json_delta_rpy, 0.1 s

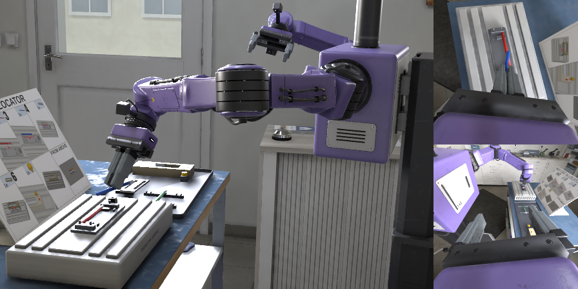R 356 -205 1220, -9 94 -32, 96 17 22, 94. L 486 450 986, 12 60 -79, 98 -19 0, 7. Camera -156 1518 1364, 35 -91 -23, -93 -37 2

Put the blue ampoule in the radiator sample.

{"left": {"position": {"x": -2.3, "y": 11.9, "z": -4.6}, "rotation": {"roll": 0.0, "pitch": 0.1, "yaw": 3.5}, "grip": 0.00}}
